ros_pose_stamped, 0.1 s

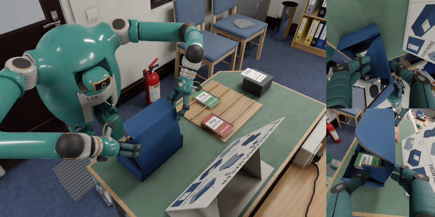R 509 -110 178, 6 74 -67, 95 16 27, 46, tips 0 -32 145, 12 31 147, -12 31 147. L 512 109 186, 12 -57 -82, 91 -27 32, 44, tips 0 31 145, 12 -30 147, -12 -30 147. Base. Camera 971 -379 847, -53 49 -69, 70 71 -4
right_pose: {position: {x: 0.5093, y: -0.1102, z: 0.1784}, orientation: {x: -0.547, y: -0.731, z: -0.346, w: 0.216}}
right_gripper: {position: 0.0457}
right_thumb: {thumb_x: 0.0000, thumb_y: -0.0318, thumb_z: 0.1452}
right_index: {index_x: 0.0115, index_y: 0.0309, index_z: 0.1466}
right_middle: {middle_x: -0.0115, middle_y: 0.0311, middle_z: 0.1468}
left_pose: {position: {x: 0.5122, y: 0.1085, z: 0.1864}, orientation: {x: 0.787, y: 0.537, z: -0.117, w: 0.280}}
left_gripper: {position: 0.0442}
left_thumb: {thumb_x: 0.0000, thumb_y: 0.0312, thumb_z: 0.1452}
left_index: {index_x: 0.0115, index_y: -0.0302, index_z: 0.1468}
left_middle: {middle_x: -0.0115, middle_y: -0.0300, middle_z: 0.1465}
base: {forward: 0.0000, left: 0.0000, turn_left: 0.000}

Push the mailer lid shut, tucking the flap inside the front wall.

right_pose: {position: {x: 0.4939, y: -0.1092, z: 0.1685}, orientation: {x: -0.533, y: -0.739, z: -0.367, w: 0.187}}
right_gripper: {position: 0.0453}
right_thumb: {thumb_x: 0.0000, thumb_y: -0.0327, thumb_z: 0.1452}
right_index: {index_x: 0.0115, index_y: 0.0305, index_z: 0.1462}
right_middle: {middle_x: -0.0115, middle_y: 0.0309, middle_z: 0.1469}
left_pose: {position: {x: 0.4969, y: 0.1075, z: 0.1766}, orientation: {x: 0.791, y: 0.524, z: -0.082, w: 0.303}}
left_gripper: {position: 0.0438}
left_thumb: {thumb_x: 0.0000, thumb_y: 0.0313, thumb_z: 0.1452}
left_index: {index_x: 0.0115, index_y: -0.0303, index_z: 0.1467}
left_middle: {middle_x: -0.0115, middle_y: -0.0300, middle_z: 0.1467}
base: {forward: -0.0002, left: 0.0001, turn_left: 0.000}
